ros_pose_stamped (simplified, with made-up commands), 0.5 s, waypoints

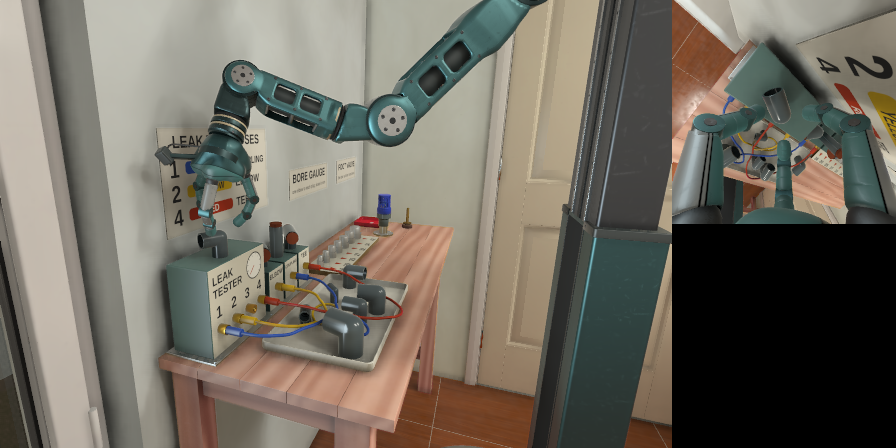R 570 248 1047, 25 -17 -95, 18 -96 22, 51, tips 0 -34 153, 29 17 152, -29 17 152. Base. Camera 148 839 1211, 30 -92 -24, -95 -31 1
pose: {position: {x: 0.5696, y: 0.2476, z: 1.0467}, orientation: {x: 0.982, y: 0.106, z: 0.118, w: 0.101}}
gripper: {position: 0.0507}
thumb: {thumb_x: 0.0000, thumb_y: -0.0340, thumb_z: 0.1526}
index: {index_x: 0.0288, index_y: 0.0166, index_z: 0.1523}
middle: {middle_x: -0.0292, middle_y: 0.0169, middle_z: 0.1523}
base: {forward: 0.0000, left: 0.0000, turn_left: 0.000}

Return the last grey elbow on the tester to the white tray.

pose: {position: {x: 0.5740, y: 0.2443, z: 1.0021}, orientation: {x: 0.982, y: 0.106, z: 0.118, w: 0.101}}
gripper: {position: 0.0510}
thumb: {thumb_x: 0.0000, thumb_y: -0.0342, thumb_z: 0.1526}
index: {index_x: 0.0293, index_y: 0.0165, index_z: 0.1523}
middle: {middle_x: -0.0297, middle_y: 0.0167, middle_z: 0.1524}
base: {forward: 0.0001, left: 0.0000, turn_left: 0.000}
